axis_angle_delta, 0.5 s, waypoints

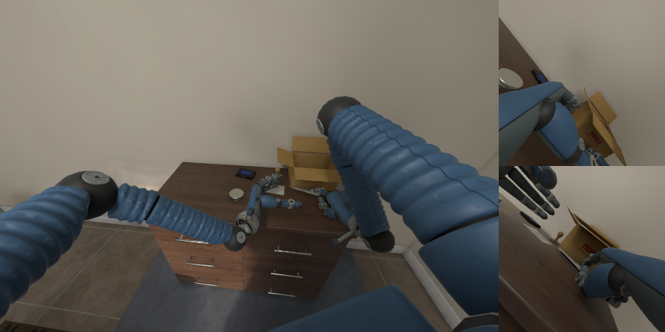R 567 -559 -19, 50 -21 -84, 84 -12 53, 0, tips 56 124 152, 50 178 192, 9 65 103, -18 60 95. L 610 -331 126, 8 -100 -4, -100 -8 -1, 154, tips 26 17 196, 37 -167 198, 7 -168 199, -22 -168 194. Camera 105 -27 634, 80 -22 -55, -26 -97 0

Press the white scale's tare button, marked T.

right position: -6.1 -6.1 3.1; rotation: 0.06 0.99 -0.14 1.1; thumb: 0.1 0.0 0.1; index: 0.0 -0.3 0.1; middle: 0.0 0.0 0.0; ring: 0.0 0.0 0.0
left position: 0.0 0.0 0.0; thumb: 0.0 0.0 0.0; index: 0.0 0.0 0.0; middle: 0.0 0.0 0.0; ring: 0.0 0.0 0.0
